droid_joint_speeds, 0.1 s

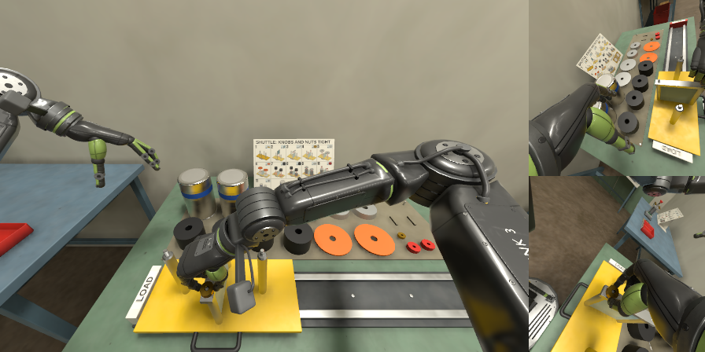R joints 104 15 -96 120 89 -44 19, 280 120 229, -1 3 -100, -1 100 3, 11, tips 14 28 124, 15 65 126, 6 45 69, -10 42 62, -21 41 56. L joints 85 59 -46 76 108 -101 -20, 475 336 373, -19 -15 -97, -64 77 0, 96, tips 15 12 123, 21 -106 124, 4 -106 125, -13 -107 122, -28 -104 102. Torso joints 396. Base. Head 0 34. Camera 112 3 617, 82 0 -57, 0 -100 0

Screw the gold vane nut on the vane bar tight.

[0.00, 0.00, 0.00, 0.00, 0.00, 0.00, 0.00, 0.83, -0.004, -0.021, -0.002, -0.014, 0.030, -0.001, 0.000, 0.000, 0.000, 0.000, 0.000, 0.000, 0.000, 0.000, 0.000, 0.00, 0.00, 0.00, 0.00, 0.00, 0.00, 0.00, 0.00, 0.000, 0.000, 0.000, 0.000, 0.000, 0.000, 0.000, 0.000, 0.000, 0.000, 0.000, 0.000, 0.000, 0.000, 0.000, 0.000, 0.000, 0.000, 0.00, 0.00, 0.00]
